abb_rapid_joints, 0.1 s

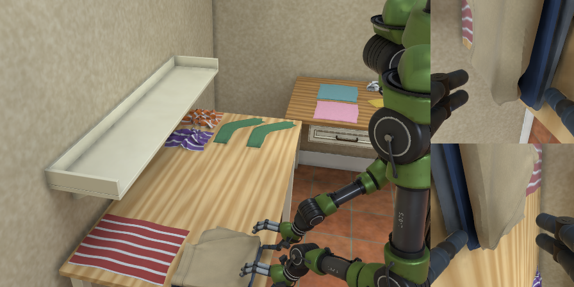R joints -27 -22 87 -16 -44 37, 418 -137 77, 90 -1 -44, 44 0 90, 70, tips 0 -45 146, 12 42 147, -12 42 147. L joints -41 -17 83 -20 -49 52, 420 72 76, 90 -1 -44, -44 0 -90, 78, tips 0 53 145, 12 -42 146, -12 -43 146. Torso joints 837. Base. Camera 255 1016 1182, 24 -83 -51, -96 -26 -2
T_ROB_R: MoveAbsJ [-27.3,-22.1,87.0,-16.1,-44.5,37.2], vmax, fine, tool0;
T_ROB_R: g_MoveTo 70.1;
T_ROB_R: Set_thumb [0.0,-44.9,145.5];
T_ROB_R: Set_index [11.5,42.3,146.7];
T_ROB_R: Set_middle [-11.5,42.3,146.7];
T_ROB_L: MoveAbsJ [-41.0,-16.9,83.2,-20.2,-49.5,51.6], vmax, fine, tool0;
T_ROB_L: g_MoveTo 78.0;
T_ROB_L: Set_thumb [0.0,52.6,144.6];
T_ROB_L: Set_index [11.5,-42.4,146.5];
T_ROB_L: Set_middle [-11.5,-42.6,146.4];
Set_torso [837.4];
Set_base [0.0,0.0,0.0];

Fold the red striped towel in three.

T_ROB_R: MoveAbsJ [-29.3,-23.9,88.6,-17.0,-44.8,39.7], vmax, fine, tool0;
T_ROB_R: g_MoveTo 69.8;
T_ROB_R: Set_thumb [0.0,-43.9,145.5];
T_ROB_R: Set_index [11.5,42.7,146.7];
T_ROB_R: Set_middle [-11.5,42.7,146.7];
T_ROB_L: MoveAbsJ [-43.0,-18.6,85.3,-20.0,-50.9,52.6], vmax, fine, tool0;
T_ROB_L: g_MoveTo 70.9;
T_ROB_L: Set_thumb [0.0,44.6,145.6];
T_ROB_L: Set_index [11.5,-42.8,146.5];
T_ROB_L: Set_middle [-11.5,-43.0,146.4];
Set_base [0.1,-0.1,0.0];
